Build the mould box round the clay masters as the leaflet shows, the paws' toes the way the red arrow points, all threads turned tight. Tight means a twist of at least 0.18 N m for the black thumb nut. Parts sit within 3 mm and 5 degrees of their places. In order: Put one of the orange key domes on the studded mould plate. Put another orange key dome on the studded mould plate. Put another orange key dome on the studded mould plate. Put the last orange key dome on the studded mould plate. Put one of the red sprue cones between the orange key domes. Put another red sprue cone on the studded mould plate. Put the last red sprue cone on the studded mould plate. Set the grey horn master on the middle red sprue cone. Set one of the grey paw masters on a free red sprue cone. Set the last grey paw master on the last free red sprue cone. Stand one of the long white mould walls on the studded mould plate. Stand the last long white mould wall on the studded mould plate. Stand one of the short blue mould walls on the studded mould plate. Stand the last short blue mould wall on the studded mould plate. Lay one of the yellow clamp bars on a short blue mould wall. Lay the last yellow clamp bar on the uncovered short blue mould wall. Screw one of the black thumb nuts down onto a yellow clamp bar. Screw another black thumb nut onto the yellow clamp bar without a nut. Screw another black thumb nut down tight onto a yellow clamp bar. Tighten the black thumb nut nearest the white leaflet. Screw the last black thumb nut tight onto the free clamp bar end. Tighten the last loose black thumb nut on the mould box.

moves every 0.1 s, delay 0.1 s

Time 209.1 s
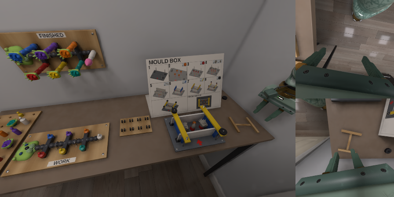C543 R623596324500600500462499592036e630516256 L383615238500600501511501401110e377495207 E486543

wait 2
R498503510502496500512
R495507522506490499500
R492512534511482497500
R490514543515475495500
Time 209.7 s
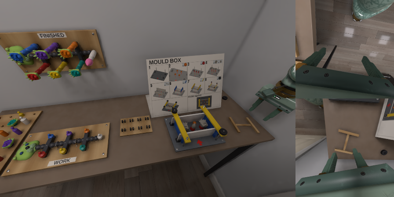C543 R621598330500600506452495588048e632523259 L383615238500600501511501401110e377495207 E486543

R492513548517471493500
R495511549518469491500
R499510549519469489500
R504510549519470487500
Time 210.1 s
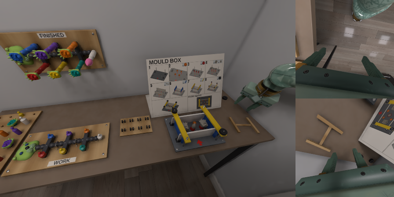C543 R619604351503595531419484556048e632538265 L383615238500600501511501401110e377495207 E486543

R507513548518472485500
R508516546517475484500
R507516537513481487500
R505513526509488490500
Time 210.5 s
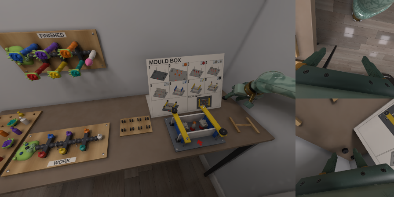C543 R621610371504584554402494517048e629552271 L383615238500600501511501401110e377495207 E486543

R503507514506494494500
hold
hold
hold
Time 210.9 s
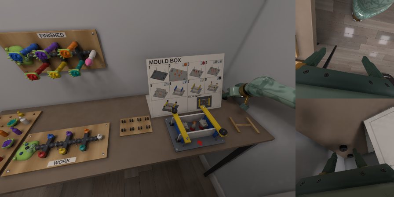C543 R622613376505580560400500509048e628555272 L383615238500600501511501401110e377495207 E486543

R502506505
R504511510
R504513511
R502511509
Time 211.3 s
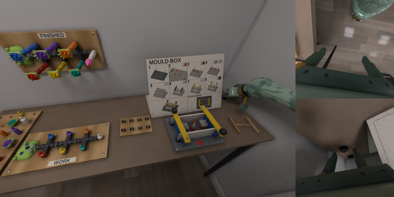C543 R623616378505580560400500509048e627559274 L383615238500600501511501401110e377495207 E486543

R500507505
R500502501
hold
R500499499500500500460
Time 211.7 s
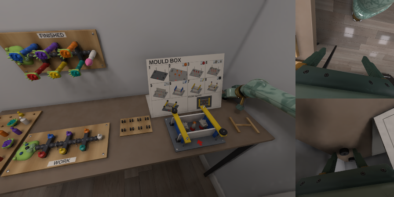C543 R624619380505580560400500509048e624562276 L383615238500600501511501401110e377495207 E486543

R500499500500500500460
R500499500500500500463
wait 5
R501499500
hold
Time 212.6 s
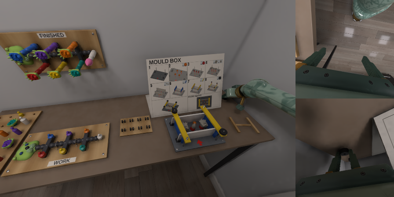C543 R624619380505580560400500509025e624562276 L383615238500600501511501401110e377495207 E486543

hold
hold
R497493492499498500500
R493486482498495499500
